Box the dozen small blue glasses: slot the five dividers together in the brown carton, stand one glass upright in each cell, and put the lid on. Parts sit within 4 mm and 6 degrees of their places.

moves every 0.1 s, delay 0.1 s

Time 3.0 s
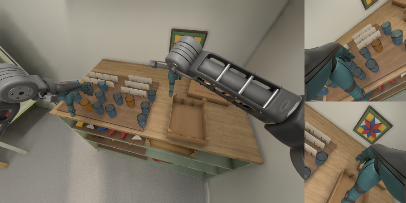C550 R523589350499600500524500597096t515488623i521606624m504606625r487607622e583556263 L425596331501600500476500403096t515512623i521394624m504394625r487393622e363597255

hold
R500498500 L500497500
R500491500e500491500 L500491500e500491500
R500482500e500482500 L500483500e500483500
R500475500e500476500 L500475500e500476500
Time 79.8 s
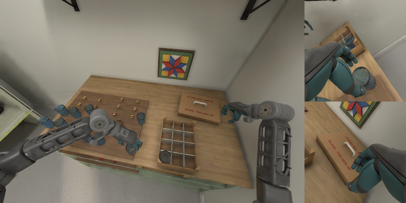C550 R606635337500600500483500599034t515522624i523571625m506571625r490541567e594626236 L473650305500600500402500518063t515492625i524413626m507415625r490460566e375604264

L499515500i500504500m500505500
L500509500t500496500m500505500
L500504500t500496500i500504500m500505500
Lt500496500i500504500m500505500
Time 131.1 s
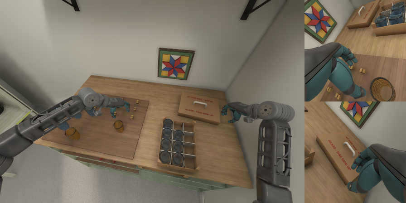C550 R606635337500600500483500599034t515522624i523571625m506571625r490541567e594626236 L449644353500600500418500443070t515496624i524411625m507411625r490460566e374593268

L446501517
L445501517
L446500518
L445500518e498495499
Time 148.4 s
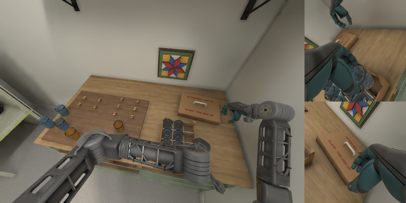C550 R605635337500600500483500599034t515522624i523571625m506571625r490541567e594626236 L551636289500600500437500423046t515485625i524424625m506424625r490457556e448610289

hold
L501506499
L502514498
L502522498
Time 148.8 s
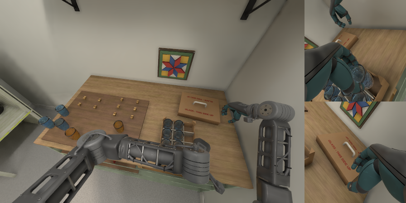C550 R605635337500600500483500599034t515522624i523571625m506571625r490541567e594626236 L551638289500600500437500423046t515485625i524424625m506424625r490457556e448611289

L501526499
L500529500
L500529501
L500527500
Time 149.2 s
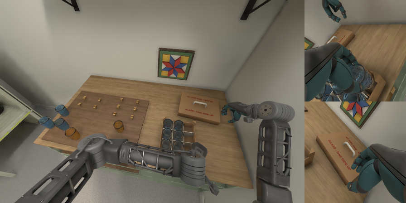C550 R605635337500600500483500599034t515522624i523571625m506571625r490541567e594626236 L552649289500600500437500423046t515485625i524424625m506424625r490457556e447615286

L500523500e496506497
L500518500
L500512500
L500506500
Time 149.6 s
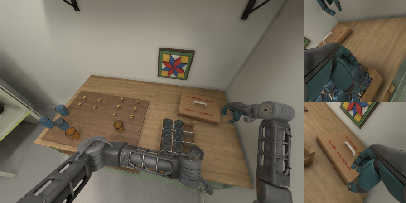C550 R605635337500600500483500599034t515522624i523571625m506571625r490541567e594626236 L551657289500600500437500423046t515485625i524424625m506424625r490457556e446617285

L500502500
hold
hold
L500501500t501492499i500503499m500504499
L500502500t499500500i500501500m500501500
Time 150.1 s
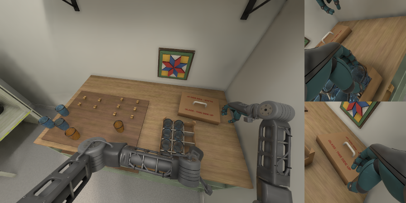C550 R606634337500600500483500599034t515522624i523571625m506571625r490541567e594626236 L551658289500600500437500423046t515485625i524424625m506424625r490457556e446618285

Lt500502500i500498500m500498500
Lt500504500i500496500m500496500
Lt500509500i500488500m500489500r500501502
L500499500t500510500i500487500m500488500r500501505
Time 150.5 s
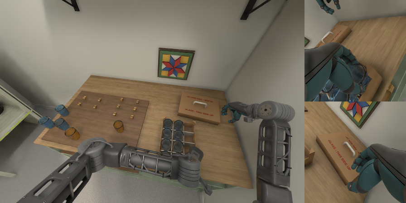C550 R606635337500600500483500599034t515522624i523571625m506571625r490541567e594626236 L551658289500600500437500423057t515490625i524419625m507418625r490457556e446618285

L498490501t500506500i500492500m500492500r500501505
L493481502r500501506
L476476507r500501505
L458478512r500501504e460490509
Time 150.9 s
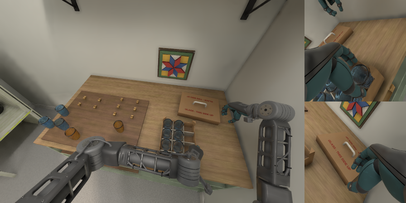C550 R606634337500600500483500599034t515522624i523571625m506571625r490541567e594626236 L550653289500600500437500423071t515496625i524410625m507410625r490459563e445617285

L445483515500501500500e446489507
L443488515e441489503
L443492515499502501500r500500501
L442494516500503501500
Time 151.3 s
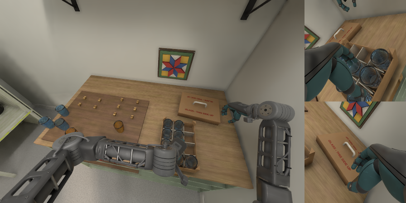C550 R606635337500600500483500599034t515522624i523571625m506571625r490541567e594626236 L526647296500600500435500424071t515496625i524410625m507410625r490460566e419612288

L441495517500503501500
L441496516500503500500
L442497516499503500500e439476478
L442498516499503500500e441472474
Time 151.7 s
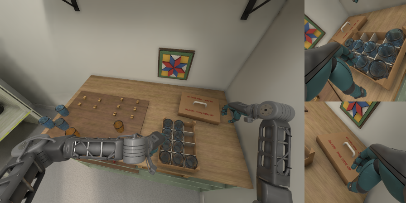C550 R606634337500600500483500599034t515522624i523571625m506571625r490541567e594626236 L502645302500600500432500427071t515496625i524410625m507410625r490460566e394605281

L442498517e445470470
L442499516500503500500
L442499516500503501500
L442499516500503501500
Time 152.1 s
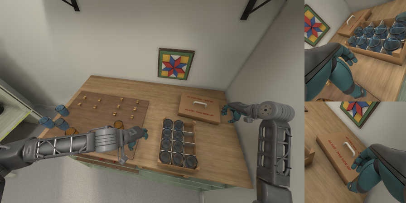C550 R606635337500600500483500599034t515522624i523571625m506571625r490541567e594626236 L478644309500600501429500429071t515496625i524410625m507410625r490460566e373593267

L442499516499502500500
L442500516499503500500
L442501517500503500500
L442501517500503500500
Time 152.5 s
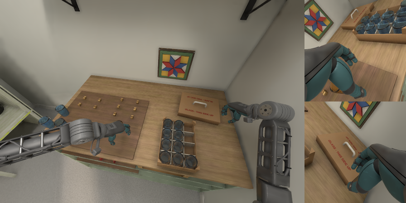C550 R606635337500600500483500599034t515522624i523571625m506571625r490541567e594626236 L455644315500600500426500432071t515496625i524410625m507410625r490460566e361580252

L442501517
L442500516500503500500
L442500516500503500500
L441500516500503500500
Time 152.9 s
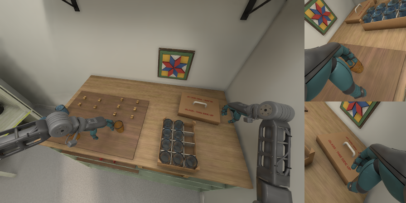C550 R606635337500600500483500599034t515522624i523571625m506571625r490541567e594626236 L431643322500600501424501435071t515496625i524410625m507410625r490460566e356570241

L441501517499503500500
L442501517499503501500
L442501516500503501500
L442500516500503500500
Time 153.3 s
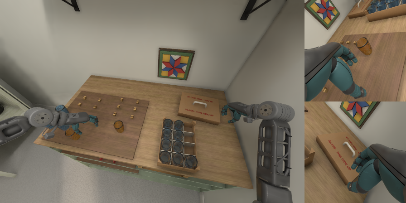C550 R606635337500600500483500599034t515522624i523571625m506571625r490541567e594626236 L407644328500600500422500438071t515496625i524410625m507410625r490460566e355567237

L442500516500503500500
L442500517500503500500
L442501517500503501500
L442501517500503501500
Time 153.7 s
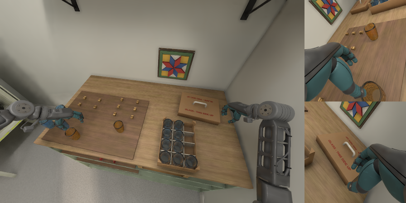C550 R606635337500600500483500599034t515522624i523571625m506571625r490541567e594626236 L387643334501600500420500441071t515496625i524410625m507410625r490460566e356568237

L442500517
L444501516500502500500
L453504513
L465507510
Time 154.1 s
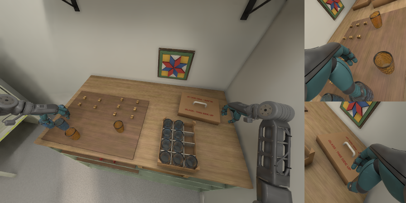C550 R605635337500600500483500599034t515522624i523571625m506571625r490541567e594626236 L362644340501600500417501444071t515496625i524410625m507410625r490460566e358574246

L481506506
hold
L499500500
hold
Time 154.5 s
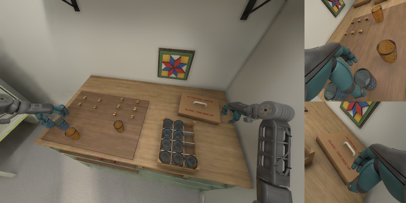C550 R606635337500600500483500599034t515522624i523571625m506571625r490541567e594626236 L357646342500600500418500443071t515496625i524410625m507410625r490460566e359577249

hold
L500509501t500497500i500505500m500505500
L500517501
L501522500t500497500i500505500m500505500
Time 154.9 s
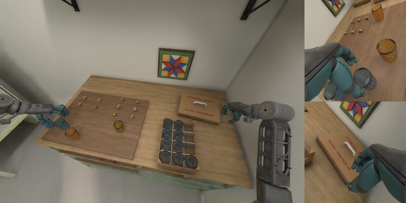C550 R605635337500600500483500599034t515522624i523571625m506571625r490541567e594626236 L357648342500600500418500443067t515495625i524413625m507413625r490460566e359577249

L500519500t500497500i500505500m500505500
L499514500t500497500i500505500m500505500
L500509500t500497500i500505500m500505500
L500505500t500496500i500505500m500505500
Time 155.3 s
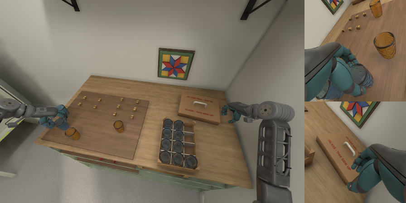C550 R606635337500600500483500599034t515522624i523571625m506571625r490541567e594626236 L357654342500600500418500443057t515492625i524419625m506419625r490460566e360580251

Lt500496500i500505500m500505500
Lt500496500i500505500m500505500
Lt500496500i500505500m500502500
Lt500497500i500502500
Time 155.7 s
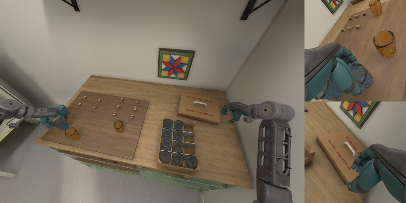C550 R606635337500600500483500599034t515522624i523571625m506571625r490541567e594626236 L357655342500600500418500443050t515489625i524424626m506424626r490460566e360580251

Lt501491499i499503499m500504499r500500498
Lt501485498i499506499m500506498r500500497
L500498500m500507498
L501490500t501485498i499509499m500509498r500500497
L503479500r500500497
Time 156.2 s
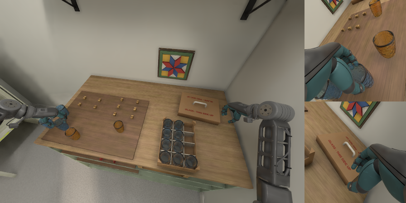C550 R606635337500600500483500599034t515522624i523571625m506571625r490541567e594626236 L357655342500600500418500443047t515487624i524424626m506424625r490459564e360580251

L511466499
L522457496r500500497
L535457493
L544463491
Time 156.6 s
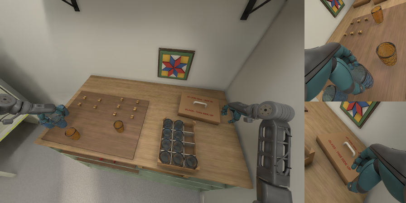C550 R606635337500600500483500599034t515522624i523571625m506571625r490541567e594626236 L361643341500600500418500443047t515487624i524425626m506425625r490459560e358575246

L552473490500500500500t500484498r500499498e494488482
L555477489e495492486
L557482489
L557484489r500499498
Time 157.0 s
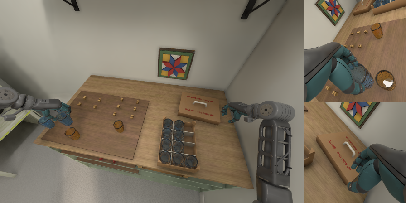C550 R606634337500600500483500599034t515522624i523571625m506571625r490541567e594626236 L381631337499600500418499443047t515487624i524425626m506425625r490459558e356569239

L557489489
L558490489
L559492489
L559494489
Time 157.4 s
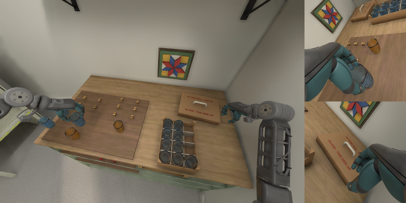C550 R606635337500600500483500599034t515522624i523571625m506571625r490541567e594626236 L407625333499600500418499443047t515487624i524425626m506425625r490458556e356568238

L558495489
L559496489500499499500
L559496489
L559497489
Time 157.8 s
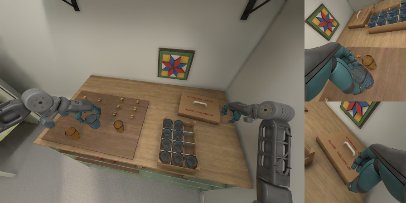C550 R606635337500600500483500599034t515522624i523571625m506571625r490541567e594626236 L431624328500600500418500443047t515487624i524425626m506425625r490458556e358572245

L559497489
L559499489e516518533
L559499488501500500500e521518536
L558499488e524517537
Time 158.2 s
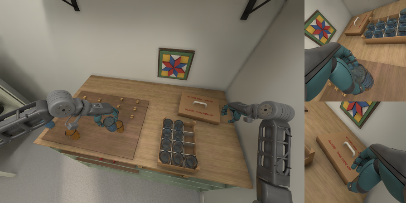C550 R606635337500600500483500599034t515522624i523571625m506571625r490541567e594626236 L455623324500600500418500442047t515487624i524425626m506425625r490458556e364579258

L558500489e529518539
L559500489
L559501489
L559501489
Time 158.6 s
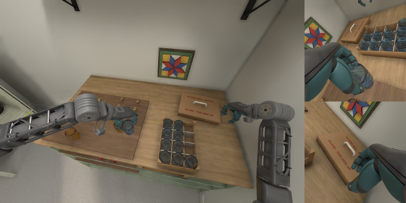C550 R606635337500600500483500599034t515522624i523571625m506571625r490541567e594626236 L478623320500600500418500442047t515487624i524425626m506425625r490458556e377587274

L558502489
L559501489
L559502489e552510529
L559503489e553506526
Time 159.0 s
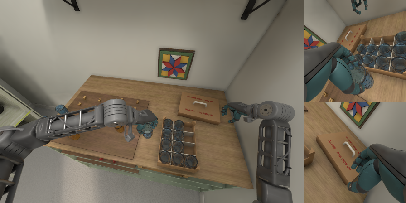C550 R605635337500600500483500599034t515522624i523571625m506571625r490541567e594626236 L502624315500600500418500442047t515487624i524425626m506425625r490458556e397593287

L558504489
L558504489
L558505489501499499500
L558507489
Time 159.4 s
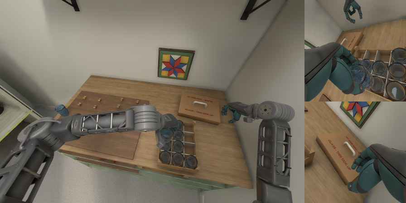C550 R606635337500600500483500599034t515522624i523571625m506571625r490541567e594626236 L526626311500600500418500442047t515487624i524425626m506425625r490458556e419596295

L558511489
L555514490e553503501
L543518492
L528518495
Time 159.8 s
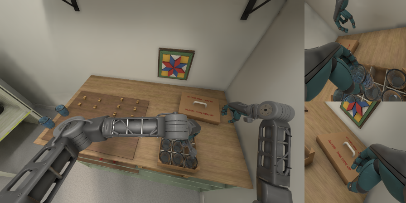C550 R606635337500600500483500599034t515522624i523571625m506571625r490541567e594626236 L549631307500600500419500442047t515487624i524425626m506425625r490458556e440597296

L513514498
hold
hold
hold
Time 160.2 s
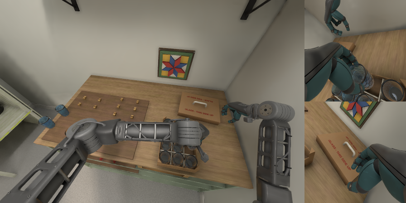C550 R606635337500600500483500599034t515522624i523571625m506571625r490541567e594626236 L554635306500600500419500442047t515487624i524425626m506425625r490458556e443599295

hold
hold
L501508499
L501516498
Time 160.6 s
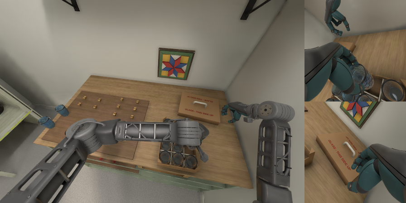C550 R606635337500600500483500599034t515522624i523571625m506571625r490541567e594626236 L554636306500600501419501442047t515487624i524425626m506425625r490458556e443599295

L501524498
L500527499
L500529500
L500529500
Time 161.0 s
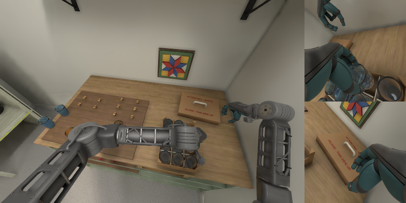C550 R606635337500600500483500599034t515522624i523571625m506571625r490541567e594626236 L554647305500600500419500442047t515487624i524425626m506425625r490458556e443604293

L500526500
L500523500e500507497
L500517500e500504498
L500513501
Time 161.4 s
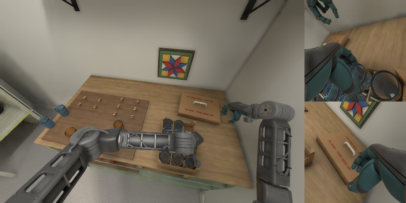C550 R606635337500600500483500599034t515522624i523571625m506571625r490541567e594626236 L554656305500600501419500442047t515487624i524425626m506425625r490458556e443608291

L500507500
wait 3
L500501500t501492499i500504499m500504499
L500502500t500501500i500501500m500501500
Lt500502500i500498500m500498500
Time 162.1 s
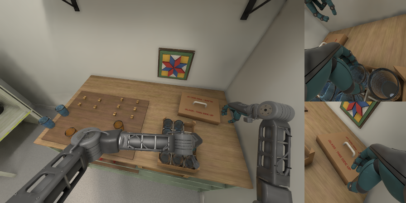C550 R606635337500600500483500599034t515522624i523571625m506571625r490541567e594626236 L554658305500600501419500442047t514487624i524425626m506425625r490458556e443609291

Lt500504500i500495500m500496500
Lt500509500i500486500m500487500r500501503
L500499500i500486500m500485500r500501505
L498490501t501504500i500491500m500490500r500502507
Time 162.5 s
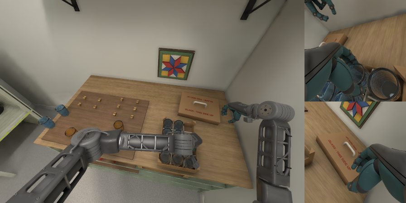C550 R605635337500600500483500599034t515522624i523571625m506571625r490541567e594626236 L554659305500600501419500442064t514495624i524415626m507416626r490458557e443609291

L494481502t501500500m500497500r500501506
L478477507r500501505
L461479512500499500500i500501500m500501500
L448483517500497501500e451489504
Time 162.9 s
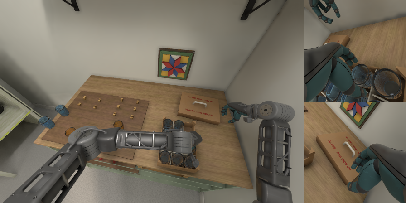C550 R606635337500600500483500599034t515522624i523571625m506571625r490541567e594626236 L551653306500600501419501442071t515496624i524410626m507410626r490460564e439607292

L445487517499496501500e449488501
L445491517499494500500e448490496
L444493517500493500500e449492492
L443495517500491500500e450492488
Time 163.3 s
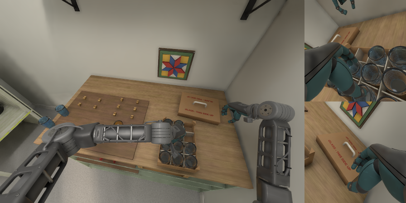C550 R606635337500600500483500599034t515522624i523571625m506571625r490541567e594626236 L530647313500600500422501437070t515496624i524411626m507410626r490460565e419603292

L444496517499491501500r500500501e452491486
L444497518499491501500e454490483
L444498518500491501500e456488481
L444498517500490500500
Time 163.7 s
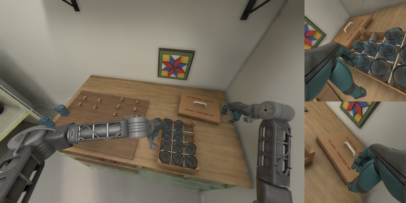C550 R606635337500600500483500599034t515522624i523571625m506571625r490541567e594626236 L504645321500600500431500427070t515496624i524411626m507410626r490460566e395598284

L445497517500490500500
L444498517500491500500
L444499518500491500500
L444500517499491500500
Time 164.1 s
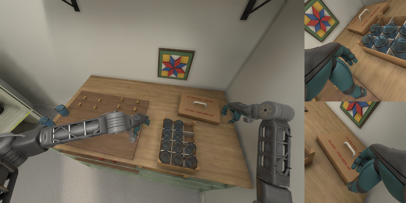C550 R606635337500600500483500599034t515522624i523571625m506571625r490541567e594626236 L481644327500600501442501419070t515496624i524411626m507410626r490460566e379593274

L444499518499490500500
L444499518500490500500
L444500518500491501500
L444501517500491501500
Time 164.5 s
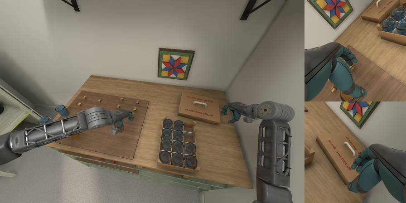C550 R606635337500600500483500599034t515522624i523571625m506571625r490541567e594626236 L458644335500600500453501412070t515496624i524411626m507410626r490460566e368586263

L444500517500490500500
L444500518500490500500
L443500518500491500500
L444501518500491500500
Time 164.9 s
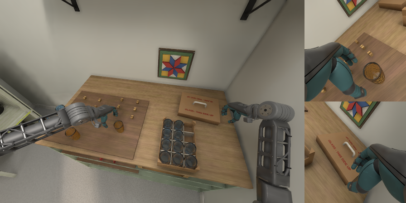C550 R605635337500600500483500599034t515522624i523571625m506571625r490541567e594626236 L435644341500600500465500406070t515496624i524411626m507410626r490460566e362580254

L444500517500491500500
L444500517500490501500
L444500518500490501500
L444500518500491500500
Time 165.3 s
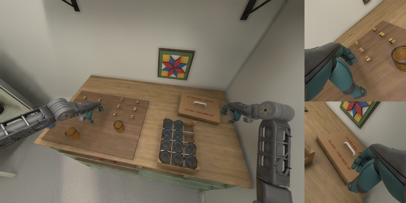C550 R606635337500600500483500599034t515522624i523571625m506571625r490541567e594626236 L413644348500600500478500403070t515496624i524411626m507410626r490460566e359577249

L444500518500491500500
L443500518500491500500
L444501518500490501500
L444500518500490501500
